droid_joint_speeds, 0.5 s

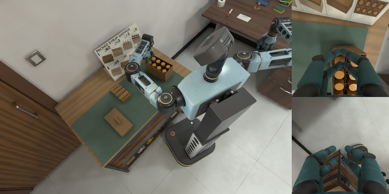R joints 78 125 -88 97 -84 81 -10, 188 -646 170, 0 0 -100, -95 32 0, 20, tips 19 -18 131, 19 18 131, -19 18 131, -19 -18 131. L joints 89 19 -97 67 -95 81 -18, 587 99 145, 12 5 -99, 38 -92 1, 0, tips 19 8 131, 19 -5 131, -19 -1 130, -19 13 130. Torso joints 778. Base. Camera -236 411 1148, 46 -12 -88, -46 -88 -12

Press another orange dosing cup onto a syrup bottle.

[0.00, -0.01, 0.01, 0.00, 0.00, 0.01, 0.02, 0.82, 0.000, 0.000, 0.000, 0.000, 0.000, 0.000, 0.000, 0.000, 0.000, 0.000, 0.000, 0.000, -0.06, -0.02, -0.02, -0.06, -0.02, -0.06, -0.03, 1.00, 0.000, 0.000, 0.000, 0.000, 0.000, 0.000, 0.000, 0.000, 0.000, 0.000, 0.000, 0.000, -0.001, 0.000, 0.000, 0.000]
